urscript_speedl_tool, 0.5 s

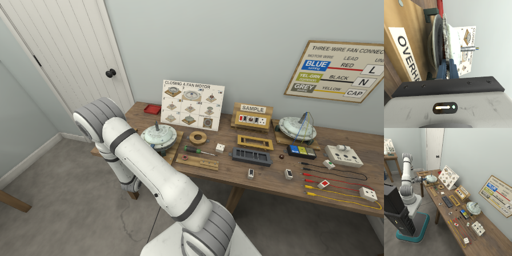R -217 640 540, 21 8 98, 0 -100 8, 6. Base. Head -35 43. Camera 706, 0 68 74, 100 0 0

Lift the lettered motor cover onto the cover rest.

speedl(in_tool([0.000, 0.011, 0.000, -0.08, 0.00, 0.00]), a=5)
rq_move(254)
set_base([0.000, 0.000, 0.000])
set_head([0.00, 0.00])
